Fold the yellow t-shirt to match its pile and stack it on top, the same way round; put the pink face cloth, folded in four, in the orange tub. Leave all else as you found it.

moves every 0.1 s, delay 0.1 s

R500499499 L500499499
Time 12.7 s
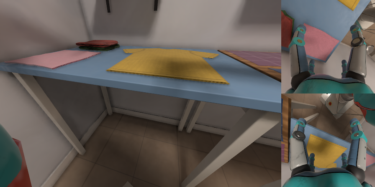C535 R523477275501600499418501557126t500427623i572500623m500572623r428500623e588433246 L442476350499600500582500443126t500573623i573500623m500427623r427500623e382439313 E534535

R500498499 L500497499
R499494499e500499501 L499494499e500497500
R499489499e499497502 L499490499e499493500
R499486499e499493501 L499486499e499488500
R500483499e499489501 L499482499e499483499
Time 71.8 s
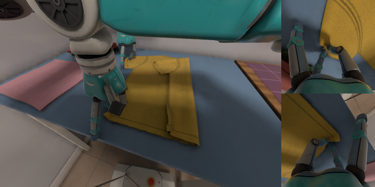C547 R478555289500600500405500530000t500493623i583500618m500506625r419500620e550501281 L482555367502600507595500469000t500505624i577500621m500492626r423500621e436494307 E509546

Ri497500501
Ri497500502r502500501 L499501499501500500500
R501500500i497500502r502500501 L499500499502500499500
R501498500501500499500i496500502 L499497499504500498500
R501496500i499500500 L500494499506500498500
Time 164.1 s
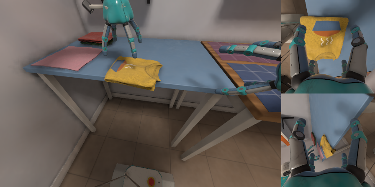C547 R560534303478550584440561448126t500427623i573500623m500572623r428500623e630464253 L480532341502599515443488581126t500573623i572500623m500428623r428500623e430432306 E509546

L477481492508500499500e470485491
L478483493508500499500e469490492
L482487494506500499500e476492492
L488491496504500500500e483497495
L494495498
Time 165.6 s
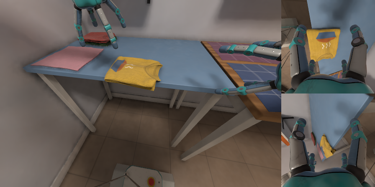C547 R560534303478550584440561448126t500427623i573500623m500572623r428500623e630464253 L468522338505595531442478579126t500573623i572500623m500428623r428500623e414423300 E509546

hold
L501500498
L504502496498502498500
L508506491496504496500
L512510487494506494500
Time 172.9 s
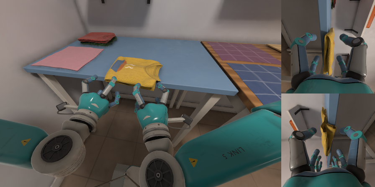C547 R504558305495507600430571491081t500453623i547500623m500547623r453500623e571523266 L466558314513507599431429514079t500546623i546500623m500454623r454500623e392530269 E509546

R498500509 L501498508
R499500511 L501498509
R499500512 L501499510500500499500
R499500512 L501499511
R498500512 L502498511
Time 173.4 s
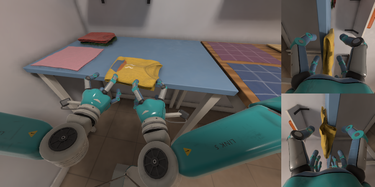C547 R503559311495506600430571492089t500449623i551500623m500552623r449500623e570522267 L467558319513507599430430514079t500546623i546500623m500454623r454500623e392529271 E509546

R499499512e496496505 L502498510
R499498512 L502498510
R499499512 L501499510
R499499510 L501498508
R499499507 L501498506501500500500
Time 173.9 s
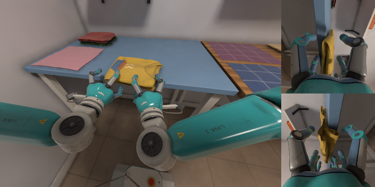C547 R503559318495507600430571492089t500449623i551500623m500552623r448500623e568520269 L468558325513507599430430514079t500546623i546500623m500454623r454500623e393528273 E509546

R500498503 L500499504
L500499501
Lm500499500
R500499500
Rt500505500i496500500m500497500r504500500 Lt500497500i497500500m500503500r503500500
R500499499t500506500i495500500m500495500r505500500 L500499499t500495500i495500500m500505500r505500500
R499499498i495500500r505500500 L500499498
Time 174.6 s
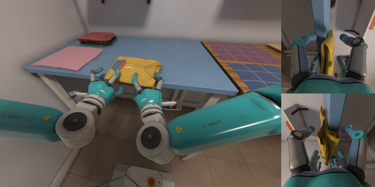C547 R503559319495507600430571492086t500451623i550500623m500551623r450500623e568520270 L468558327513507599430430514077t500545623i545500623m500454623r455500623e394527273 E509546

R499499497t500503500i495500500m500495500r505500500 Lt500495500i495500500m500505500r505500500
Rt500503500i495500500m500495500r505500500 L500499498t500495500i495500500m500505500r505500500
Rt500504500i495500500m500495500r505500500 Lt500495500i495500500m500505500r505500500
Rt500505500i495500500m500495500r505500500 Lt500495500i495500500m500505500r505500500
Rt500505500i495500500m500495500r505500500 L500498499t500494500i494500500m500505500r505500500
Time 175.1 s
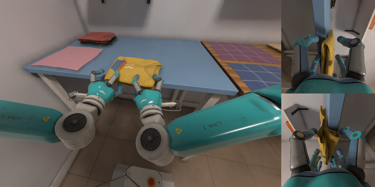C547 R502559318495507600430571492073t500457623i543500623m500544623r457500623e568520269 L468558326513507599430429514062t500537624i538500623m500462623r462500623e394528273 E509546

Rt500505500i495500500m500495500r505500500 Lt500494500i494500500m500505500r505500500
Rt500505500i495500500m500495500r505500500 Lt500494500i494500500m500505500r505500500
Rt500505500i495500500m500495500r505500500 Lt500494500i494500500m500505500r505500500
Rt500505500i495500500m500495500r505500500 Lt500494500i494500500m500505500r505500500
Rt500505500i495500500m500495500r505500500 Lt500494500i494500500m500505500r505500500
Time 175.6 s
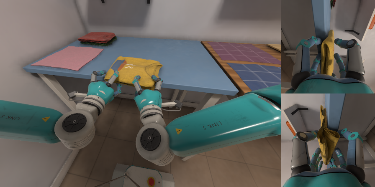C547 R502559318495507600430571492060t500464623i537500623m500538623r463500623e568520269 L468557326513507599430430514048t500530624i531500623m500468623r468500623e393528273 E509546

R500498499t500505500i495500500m500495500r505500500 Lt500494500i494500500m500505500r505500500
Rt500505500i495500500m500495500r505500500 Lt500494500i494500500m500505500r505500500
R500497500t500505500i495500500m500495500r505500500 Lt500494500i494500500m500505500r505500500
R500497500t500505500i495500500m500495500r505500500 Lt500494500i494500500m500505500r505500500
Rt500505500i495500500m500495500r505500500 Lt500494500i494500500m500505500r505500500
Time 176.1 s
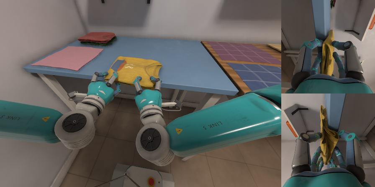C547 R502559318495507600430571492045t500472623i529500623m500530623r470500623e568520270 L468557326513507599430429514031t500520624i522500624m500475623r476500623e393528273 E509546

R500497499t500505500i495500500m500495500r505500500 Lt500494500i494500500m500505500r505500500
Rt500505500i495500500m500495500r505500500 Lt500494500i494500500m500505500r505500500
Rt500505500i495500500m500495500r505500500 Lt500494499i493500499m500505500r506500500
R500498500t500505500i495500500m500495500r505500500 Lt500493499i493500499m500505500r506500500
R500497500t500505500i495500500m500494500r505500500 Lt500493499i492500499m500506500r506500500
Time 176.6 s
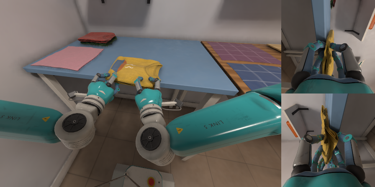C547 R502558318495507600430571492031t500480623i522500623m500523623r477500623e569520270 L468557326513507599430429513017t500512624i516500624m500482623r482500624e393528273 E509546

R500497499t500505500i495500500m500494500r505500500 L500498499t500493499i492500499m500506500r506500500
R500497499t500505500i495500500m500494500r505500500 Lt500498498i496500498m500506499r507500499
Rt500505500i495500500m500494500r505500500 L499497500t500498498m500507499r508500499
R500497500t500505500i495500500m500494500r505500500 Lm500508499r508500499
Rt500506500i495500500m500494500r506500500 Lr509500499
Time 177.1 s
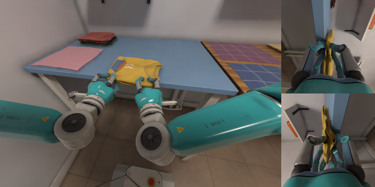C547 R502557318495507600430571492016t500486624i516500623m500516624r483500623e569519270 L468557326513507599430430514013t500512625i516500625m500486625r487500625e393527273 E509546

R500498499t500506499i494500499m500493499r506500499 L500498499t500494497i491500496m500508496r509500495
R500498499t500507499i494500499m500493499r507500499 Lt500484492i477500488m500522487r523500486
Ri493500499m500492499r507500499 Lt500476485i466500477m500533475r534500474
Rt500503498i493500499m500491498r508500499 Lt500473481i463500471m500536470r537500469
Ri497500499m500496498r509500498 Li465500472m500535471
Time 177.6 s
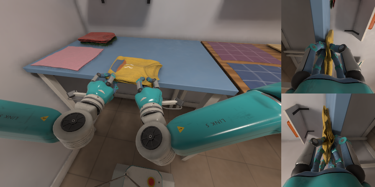C547 R502557318495507600430571492011t500489625i514500625m500513625r486500625e569519270 L468557326513507599430430514009t500510624i513500624m500488624r489500625e393527273 E509546

Lm500535472r535500470
Rt500514493i483500491m500481490r518500490 Lt500475482
Rt500523487i471500481m500469479r529500479 Lr535500471
Rt500529480i463500470m500461468r537500468
Ri465500471r536500469
Rm500463469
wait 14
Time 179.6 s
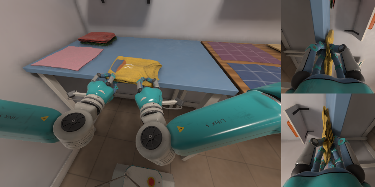C547 R502557318495507600430571492007t500490624i511500624m500511624r489500625e569519270 L468557326513507599430429514008t500510624i513500624m500489623r490500624e393527273 E509546

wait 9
L500498499
R500496499 L500496500e500497504
R500493500 L500493500
R501489501 L500489500
R501486500 L500486501
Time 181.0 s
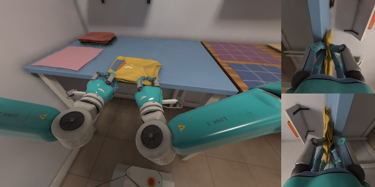C547 R503555319495507600430571492007t500490624i511500624m500510624r489500625e570518271 L468554326513507599430429514008t500510624i513500624m500489623r490500624e393526274 E509546

R500483501 L500483502
R500482502 L501482502
R501482503500501500500 L501483503
R501483504e502490507 L501483505
R501484506 L501484506
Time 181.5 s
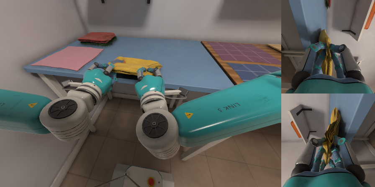C547 R503546320496507600430571492007t500490624i511500624m500510624r489500625e572514274 L468546328513507599430429514008t500510624i513500624m500489623r490500624e391524277 E509546

R501484507 L501484507
R501484508 L501484509
R502484510 L502484510
R502485511 L502485510
R502485511 L502485511
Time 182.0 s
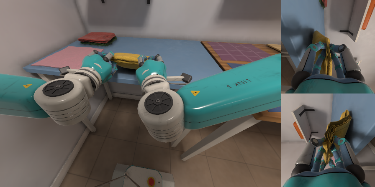C547 R504538325496507600430571492007t500490624i511500624m500510624r489500625e574509277 L469538333512507599430430514008t500510624i513500624m500489623r490500624e391520281 E509546

R502485511 L501486511e501491510
R502485511 L501485511
R502486511 L502485511
R502486510 L502486511
R502485510 L502487510
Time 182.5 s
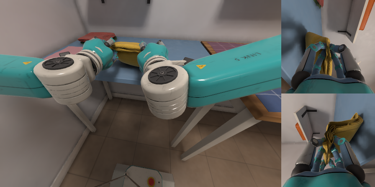C547 R505532331496507600430571492007t500490624i511500624m500510624r489500625e575505279 L470532339513507599430429514008t500510624i513500624m500489623r490500624e392517285 E509546

R502486511 L502486511
R502488510e502489505 L502487510
R502489509 L501489509
R501491507 L501491507
R501493505 L501494504
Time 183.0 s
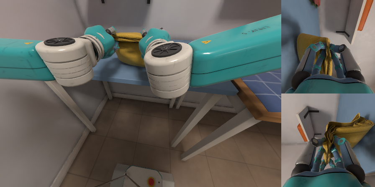C547 R506526337496507600430571492007t500490624i511500624m500510624r489500625e577500282 L471526345512507599430429513008t500510624i513500624m500489623r490500624e393513288 E509546

L500497502
hold
hold
L500498499
hold
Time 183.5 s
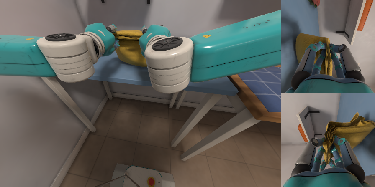C547 R506525338496507600430571492007t500490624i511500624m500510624r489500625e577499282 L471525346512507599430429514008t500510624i513500624m500489623r490500624e393513289 E509546

hold
hold
hold
hold
hold
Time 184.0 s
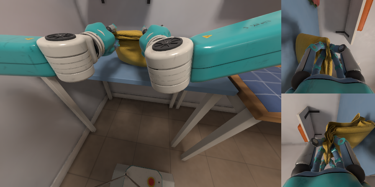C547 R506525338496507600430571492007t500490624i511500624m500510624r489500625e577499282 L471525346512507599430429513008t500510624i513500624m500489623r490500624e393513289 E509546

hold
hold
hold
hold
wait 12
R500496500 L500496500499501500500
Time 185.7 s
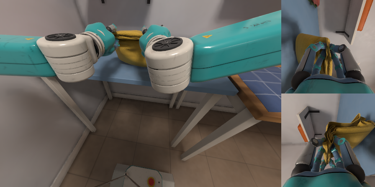C547 R506525338496507600430571492007t500490624i511500624m500510624r489500625e577499282 L471525346512507599430429513008t500510624i513500624m500489623r490500624e393513289 E509546

R501493501500501500500 L500493502
R501489503500503500500 L501490505500502500500
R501487504500503501500 L502488507501503500500
R501486504500503501500 L502487508500504500500
R502487504500504500500 L502488508500504500500
